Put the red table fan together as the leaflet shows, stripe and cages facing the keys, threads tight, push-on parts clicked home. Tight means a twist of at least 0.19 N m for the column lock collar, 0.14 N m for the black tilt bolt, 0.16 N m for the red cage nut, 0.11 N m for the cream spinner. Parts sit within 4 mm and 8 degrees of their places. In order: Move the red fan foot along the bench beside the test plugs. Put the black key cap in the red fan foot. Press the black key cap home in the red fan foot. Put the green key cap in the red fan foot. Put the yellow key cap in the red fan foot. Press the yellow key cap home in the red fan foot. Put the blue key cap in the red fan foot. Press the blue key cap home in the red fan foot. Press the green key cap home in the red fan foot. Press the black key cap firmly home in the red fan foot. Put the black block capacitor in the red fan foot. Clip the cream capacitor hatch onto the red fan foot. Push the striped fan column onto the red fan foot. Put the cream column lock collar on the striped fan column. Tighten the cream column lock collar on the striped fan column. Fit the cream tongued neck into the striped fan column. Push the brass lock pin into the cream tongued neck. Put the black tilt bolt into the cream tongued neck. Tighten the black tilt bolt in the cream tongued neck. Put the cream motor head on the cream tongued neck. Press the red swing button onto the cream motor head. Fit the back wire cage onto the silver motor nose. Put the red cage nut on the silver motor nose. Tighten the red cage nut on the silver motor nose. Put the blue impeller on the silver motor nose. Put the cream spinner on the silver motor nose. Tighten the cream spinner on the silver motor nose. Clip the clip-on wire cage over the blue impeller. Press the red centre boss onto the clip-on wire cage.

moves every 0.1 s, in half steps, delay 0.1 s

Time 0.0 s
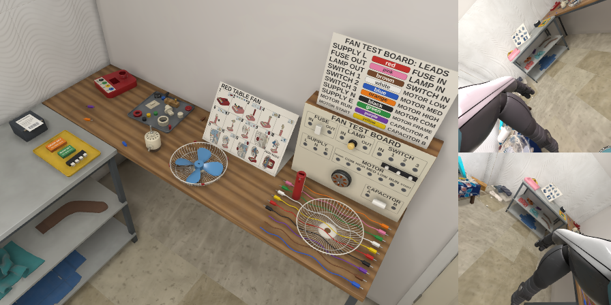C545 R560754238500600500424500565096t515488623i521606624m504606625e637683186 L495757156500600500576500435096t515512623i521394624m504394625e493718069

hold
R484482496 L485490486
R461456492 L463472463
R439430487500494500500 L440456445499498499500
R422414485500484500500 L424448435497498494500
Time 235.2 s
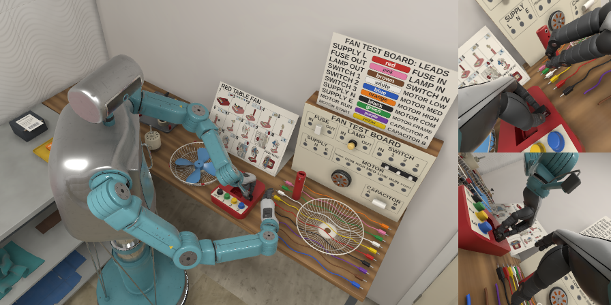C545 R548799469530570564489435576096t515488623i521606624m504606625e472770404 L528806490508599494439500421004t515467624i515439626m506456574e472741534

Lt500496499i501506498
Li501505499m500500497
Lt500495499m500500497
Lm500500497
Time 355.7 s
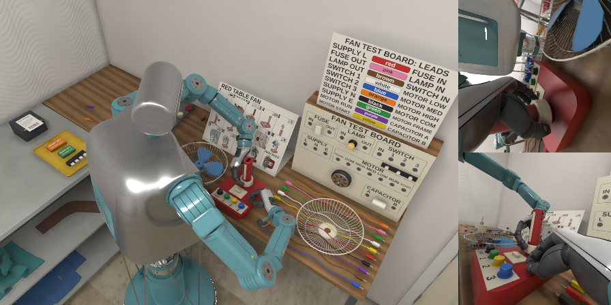C545 R531809486442566547511449586000t515541624i522550625m504550624e528769384 L525806511540581456573500568050t515488624i522423625m503423625e470726558

hold
L504500501
L504500501500500500500
Lt499490499m501505499
hold
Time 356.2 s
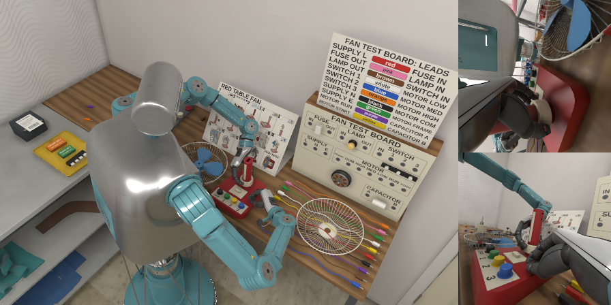C545 R531809486442566547511449586000t515541624i522550625m504550624e528770384 L525806511539581455575501566050t515488624i521423625m503423625e470726558

Lt499492499i500506499m501504499
Lt500497500i500502500m500501500
Lt500501500i500499500m499500500
Li500499500m499499500
Lt500502500i500499500m500498500
Lt500503500i500498500m500498500
Lt500506500i500493500m500493500
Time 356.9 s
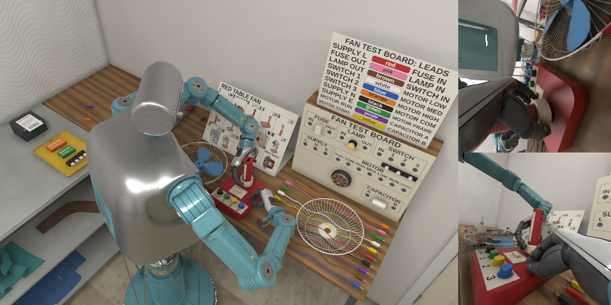C545 R531809486442566547511449586000t515541624i522550625m504550624e528770384 L525805511539580455575500566054t515490624i522421626m503420626e470726558

Lt500503500i499492500m500494500
Lt500501500i499495500m501496500
Lt500499500i499499500
L500500500500496500500i500501500
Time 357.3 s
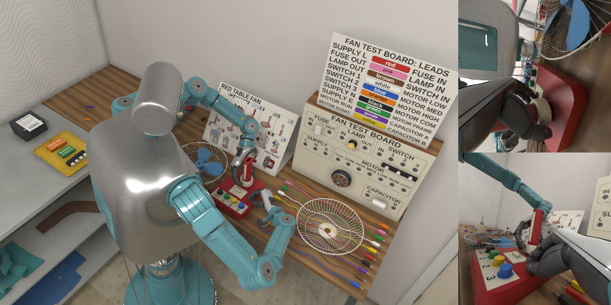C545 R531809486442566547511449586000t515541624i522550625m504550624e528770384 L526805511539580455575500566064t515493624i521413626m504414626e470726558

L499500499501482501500
L497500497504464501500
L495500493503444503500
L497500492501432501500
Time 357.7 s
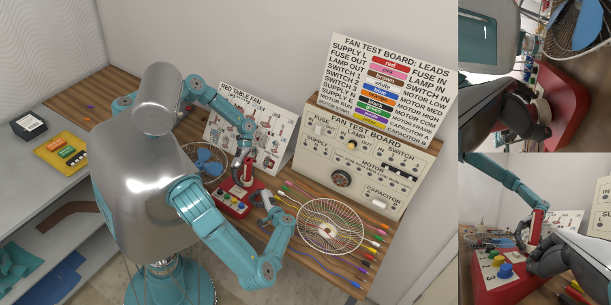C545 R531809486442566547511449586000t515541624i522550625m504550624e528770384 L525806511546582465561499579063t515493624i521414626m504414626e465723563

L497500492500426500500
L500500492499426499500
L500500492499426499500
L501500490500426500500
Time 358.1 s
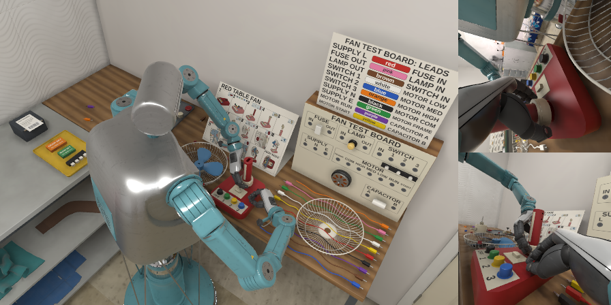C545 R531809486442566547511449586000t515541624i522550625m504550624e528770384 L525806510557582494511500599063t515492624i521414626m504414626e460718569

L502498491500426500500
L504500493500426500500
L507500493500426497500e519530482
L508500494501426499500e519552479
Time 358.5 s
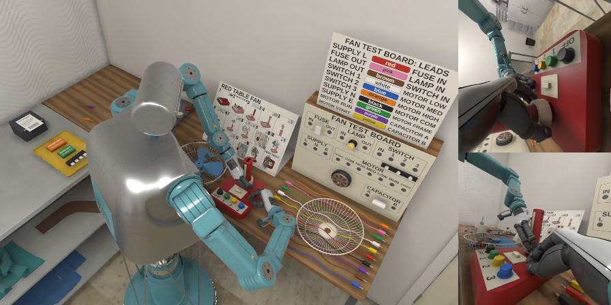C545 R531809486442566547511449586000t515541624i522550625m504550624e528769384 L526806509551582525456500590063t515492624i521414626m504414626e464718565

L507500495501426501500e527552468
L508500494501426499500
L510500495503426497500e526572454
L511500497501426499500e516590450
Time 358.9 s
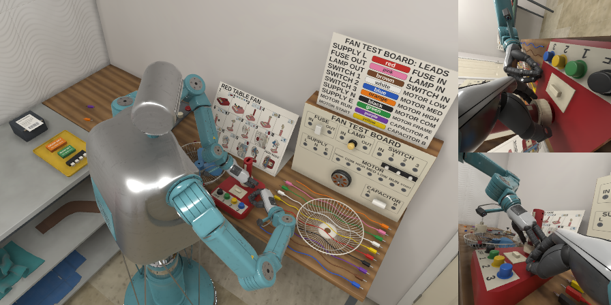C545 R531809486442566547511449586000t515541624i522550625m504550624e528769384 L526806509531582548416500554063t515492624i521414626m504414626e470731557

Rt500502499 L511500500500426500500e517578440
L511500500500426500500e525556431
L510500498501438499500e526536437
L508500500501452499500t500497500i500502500m500503500
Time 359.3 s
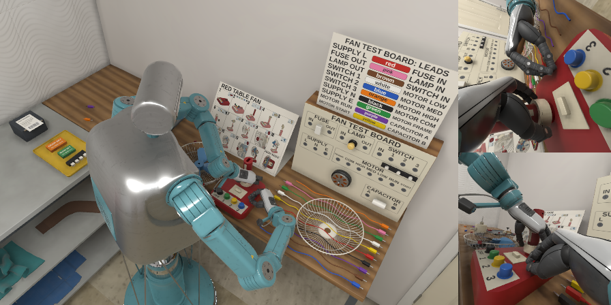C545 R531809486442566547511449586000t514541624i522550625m504550624e528769384 L527806508501582557400499502063t515492624i521414626m504414626e474744544

L504500501501472499500t500495500i500504500m500505500
Lt500495500i500504500m500505500
Lt500495500i500504500m500505500
Lt500501500i500505500m500506500
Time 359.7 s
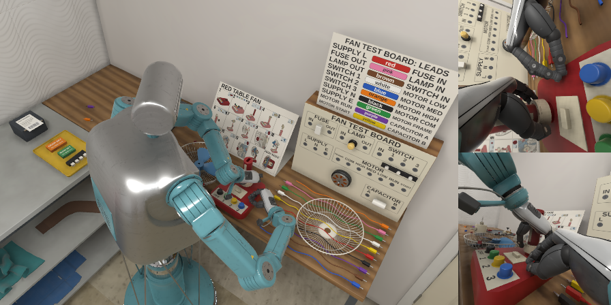C545 R531809486442566547511449586000t514541623i522550625m504550624e528769384 L527806508491582557401500485055t515488624i521418626m504419626e475746541

Lt500501500i500505500m500506500
Li500505500m500500499
Lt500496500i500501500m500501499
Lt500492499i500503499m500502499
Lt500488499i500505499m500505499
Rt501503499 L500500500500504500500i500506499
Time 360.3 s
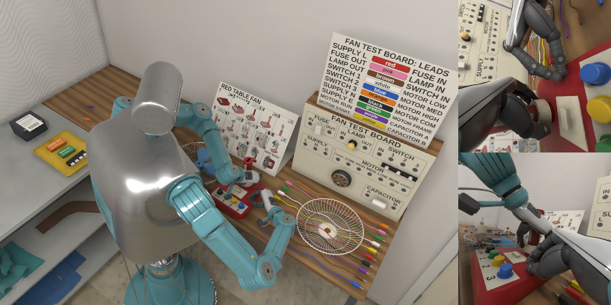C545 R531809486442566547511449586000t514541623i522550625m504550624e528769384 L527806509491582557401500485051t515488624i521422625m504422625e475746541

L500500500500520500500t501489499i500507499m500506499
L497500500500538500500
L494500500500556500500
L493500502500570500500t500488499e472460566
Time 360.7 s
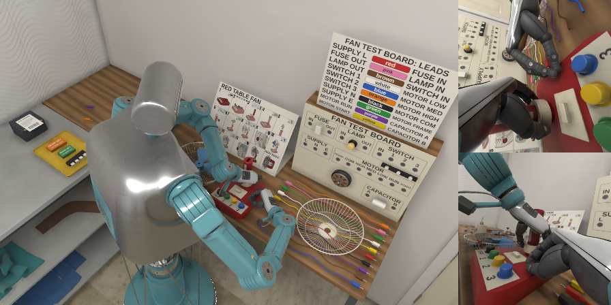C545 R531809486442566547511449586000t514541623i522550625m504550624e528769384 L527806508506582557401500511050t516488624i521423625m504423625e472743548

L492500503500574500500
L492500506500576500500
L492500506499576501500e459448563
L493500507499576501500e461444554
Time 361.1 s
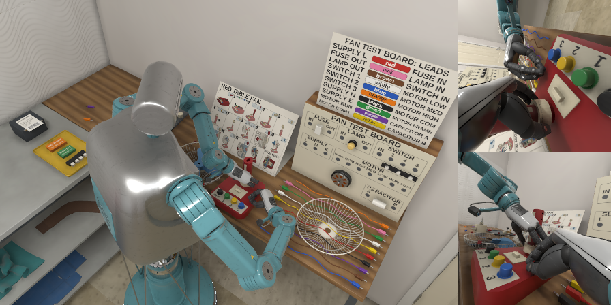C545 R531809486442566547511449585000t514541623i522550625m504550624e528770384 L526806509536582545422500563050t516488624i521423625m504423625e464733562

L495500509500576500500e466444542
L496500510500576500500
L498500511499576501500
L499500513499576501500
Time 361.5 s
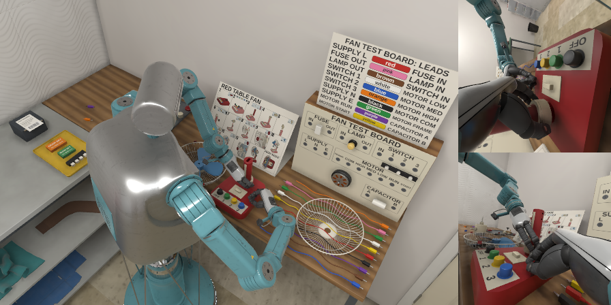C545 R531809486442566547511449586000t514541623i522550625m504550624e528770384 L525806509555582519468500595050t516488624i521423625m504423625e459721569

L500500511500576500500
L502500513500576500500
L505500513500576500500
L506500511500576500500e531510472
